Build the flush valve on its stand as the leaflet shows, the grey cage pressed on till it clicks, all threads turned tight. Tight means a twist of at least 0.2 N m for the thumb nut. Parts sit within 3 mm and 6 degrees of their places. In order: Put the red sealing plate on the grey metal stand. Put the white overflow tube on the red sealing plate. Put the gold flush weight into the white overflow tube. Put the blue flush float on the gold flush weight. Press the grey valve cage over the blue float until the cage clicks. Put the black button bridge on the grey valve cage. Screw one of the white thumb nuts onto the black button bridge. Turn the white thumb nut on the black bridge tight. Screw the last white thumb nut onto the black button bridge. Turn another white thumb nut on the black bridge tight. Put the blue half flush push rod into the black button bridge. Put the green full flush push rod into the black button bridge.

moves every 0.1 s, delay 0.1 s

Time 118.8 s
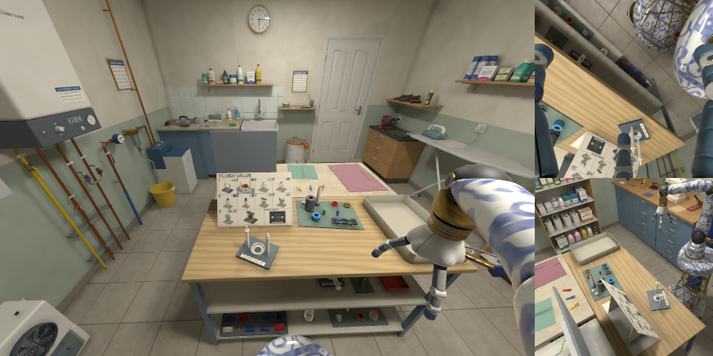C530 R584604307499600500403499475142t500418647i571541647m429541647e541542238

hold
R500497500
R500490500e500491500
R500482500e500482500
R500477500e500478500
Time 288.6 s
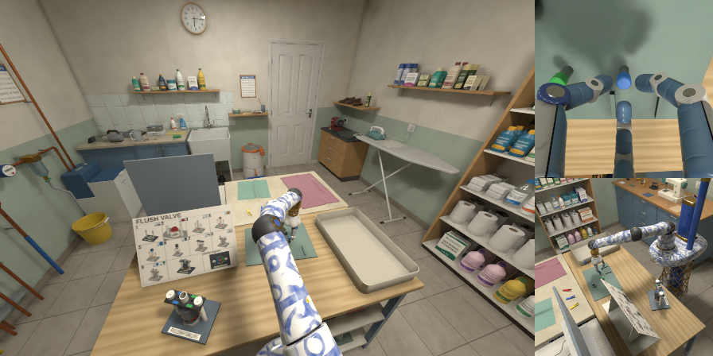C530 R529685410500600500592500461028t500478646i519511646m481511647e498600338

R501511499
R500510500
hold
R500502500
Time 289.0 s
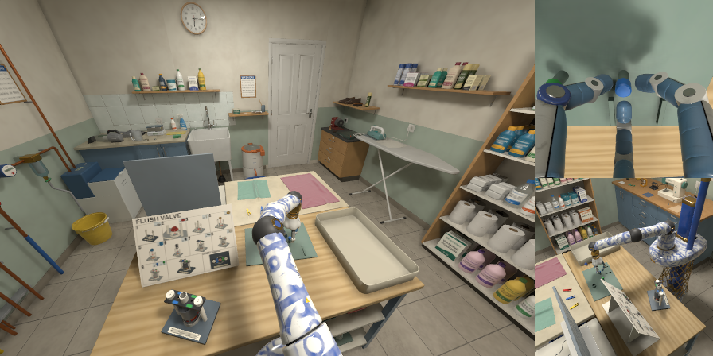C530 R529689410500600500592500461028t500478646i519511646m481511647e499602338

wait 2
Rt500502500i498499500m503498500
Rt500505500i496498500m505497500
hold
Rt500505500i496498500m505497499
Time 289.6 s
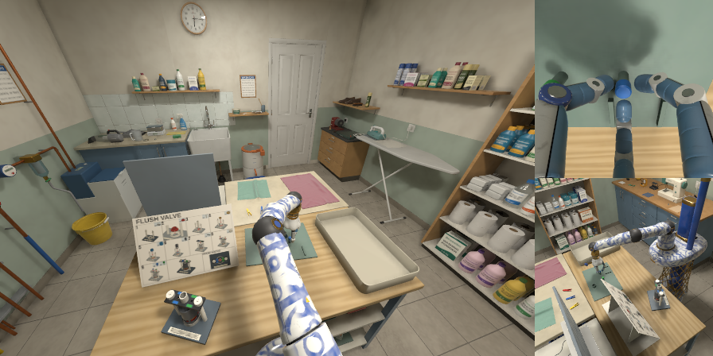C530 R529689410500600500592500461024t500480646i518510646m483510647e498603338

Rt500505500i496498500m505497499
Rt500505500i496497500m505497500
Rt500501500i499499500m501499500
Rt500504498i495497497m506496497
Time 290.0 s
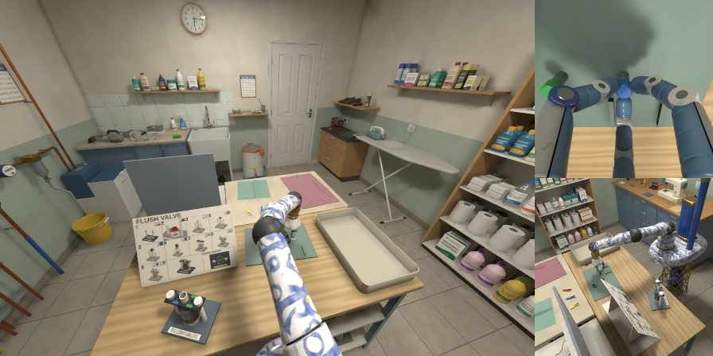C530 R529689410500600500592500461015t500485647i514508647m487508647e498602338

Rt500508495i490494494m511493493
Rt500511494i486492492m514492491
R500498500i487493493
R500489500
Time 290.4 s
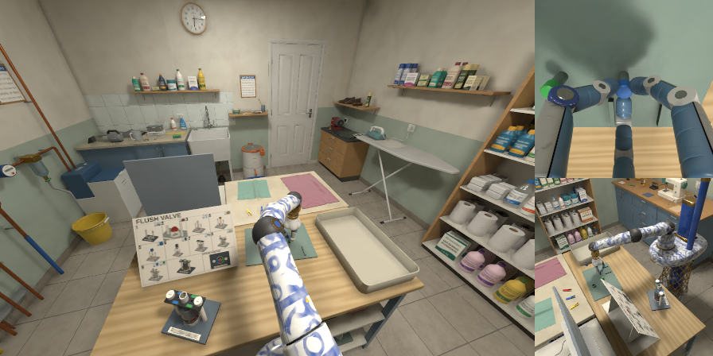C530 R529689410500600500592500461013t500486646i513508646m488507646e499603338

R499478499t500507497i491495495m509495495
R494467495
R487460489
R476466480500499500500
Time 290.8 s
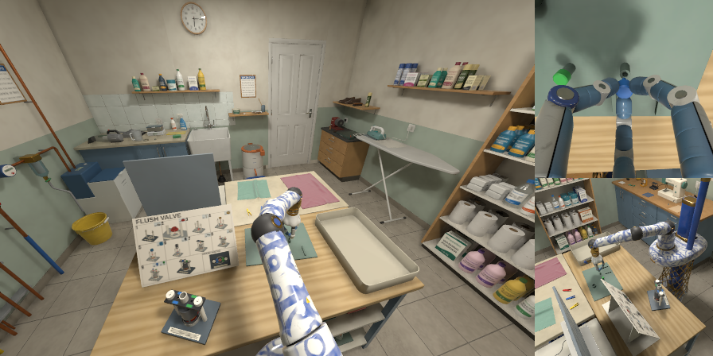C530 R528681409500600500592500461013t500486646i513508646m488507646e497597336

R466477473499498500500t500509496i489494495m511493494e470476474
R460483469499497500500t500510495i488494493m512493492e466479470
R459486468i487493493m513492492e468480467
R460488468499498500500e472482467
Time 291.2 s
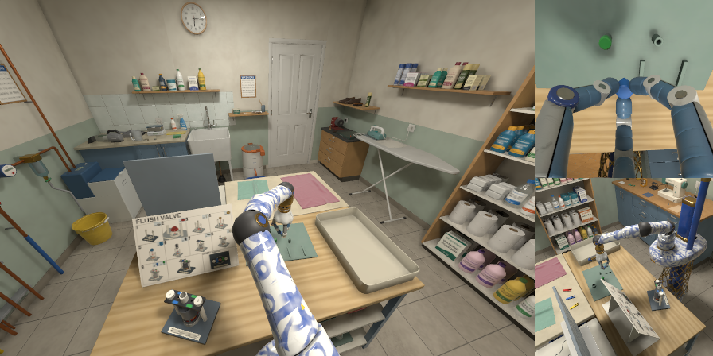C530 R515669399500600501593500463013t500486646i513508646m488507646e486586325

R459488467499498500500
R459488468499498500500
R458488467499498500500
R459488468499498499500
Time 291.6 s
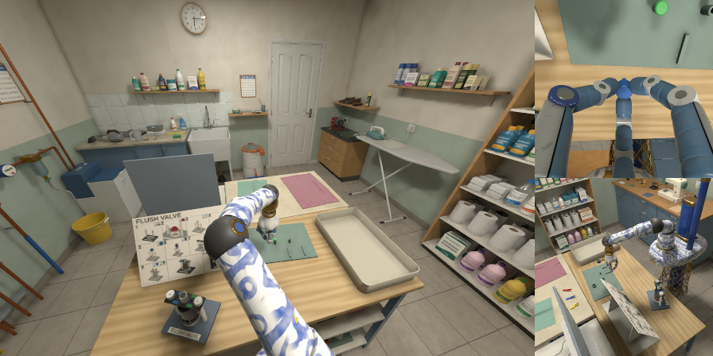C530 R498664385499600501594501465013t500486646i513507646m488507646e475577310

R459487468499498500500e483489464
R459487468499497500500e485491464
R460488468e488491464
R460488468499498500500e491492465
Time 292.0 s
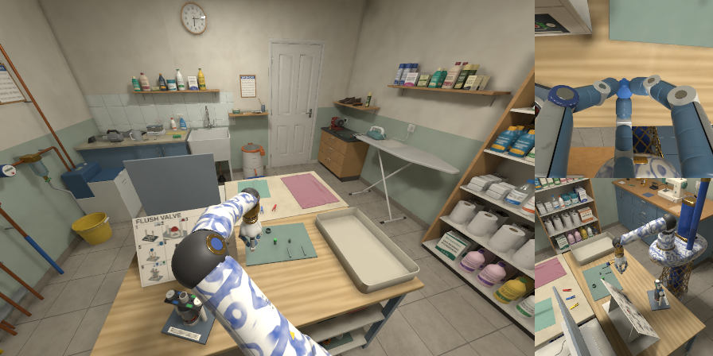C530 R480658371500600501595501469013t500486646i513507646m488507646e467571294

R460488468499498500500
R460488468499498500500
R460487468499498500500
R459487468500498500500t500508496i489495495m511494494
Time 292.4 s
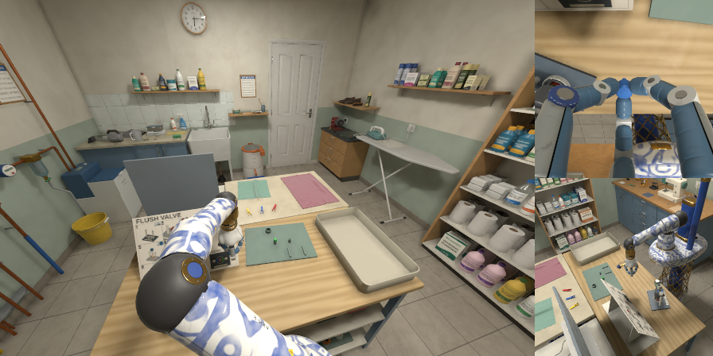C530 R462653358500600501596500471013t500486646i513507646m488507646e464568279

R460488469500498500500t500507497i491496496m510495495e495499471
R460488468499498500500m509495495e495501473
R460488468499498500500i490495495m510494495e497501476
R460488469500498500500t500509496i489494494m511493494e498502478
